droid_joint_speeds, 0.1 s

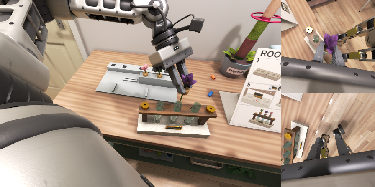R joints 117 42 -106 117 -71 83 91, 370 -140 231, 0 0 -100, -33 -94 0, 36. L joints 106 61 -107 115 -48 58 -60, 369 115 225, -13 -67 -73, -98 19 0, 20. Torso joints 411. Base. Head 40 49. Camera 100 50 481, 50 42 -76, 64 -77 0

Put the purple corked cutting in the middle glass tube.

[0.00, 0.00, 0.00, 0.00, 0.00, 0.00, 0.00, 0.67, -0.21, -0.01, -0.07, 0.00, -0.13, -0.17, -0.11, 0.83, 0.000, 0.000, 0.000, 0.00, 0.00, 0.00]
